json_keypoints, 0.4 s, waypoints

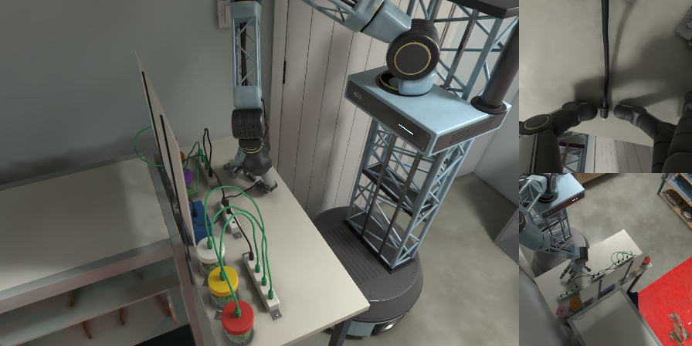R 501 -94 856, -17 -11 -98, 27 -96 6, 24, tips 0 -24 158, 30 125 157, 0 23 160, -30 125 157. Camera 910 665 1678, -36 -65 -67, -88 47 1
{"arm": {"points": [521.7, -80.5, 973.8, 494.8, -73.0, 855.0, 506.8, -114.9, 857.7], "thumb": [0.0, -24.4, 157.9], "index": [30.3, 124.6, 157.0], "middle": [0.0, 22.5, 160.5], "ring": [-30.3, 124.6, 157.1]}}

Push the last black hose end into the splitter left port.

{"arm": {"points": [521.9, -80.7, 973.9, 497.0, -79.9, 855.6, 504.7, -107.9, 857.4], "thumb": [0.0, -17.4, 157.9], "index": [30.3, 124.2, 157.4], "middle": [0.0, 13.6, 160.5], "ring": [-30.3, 124.3, 156.5]}}
